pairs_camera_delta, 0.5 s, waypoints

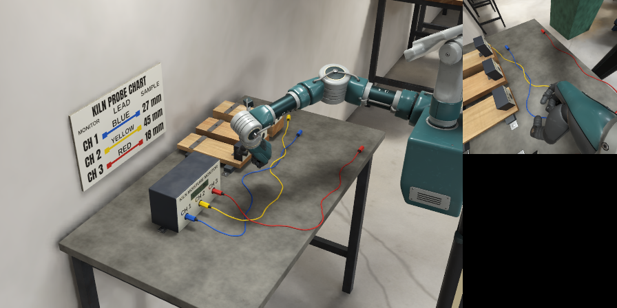R 57 9 1848, -42 41 81, 91 21 36, 15, tips 17 26 107, 17 68 108, 6 43 74, -10 40 66, -22 40 59. Base. Camera 1957, -1 -84 -54

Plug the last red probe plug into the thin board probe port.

position x=-2 y=+2 z=-3 rotation rx=+0.3 ry=+0.1 rz=+0.1 grip=-1 thumb thumb_x=+0 thumb_y=+0 thumb_z=+0 index index_x=+0 index_y=+0 index_z=+0 middle middle_x=+0 middle_y=+0 middle_z=+0 little little_x=+0 little_y=+0 little_z=+0 | base forward=-2 left=-16 turn_left=-3.4
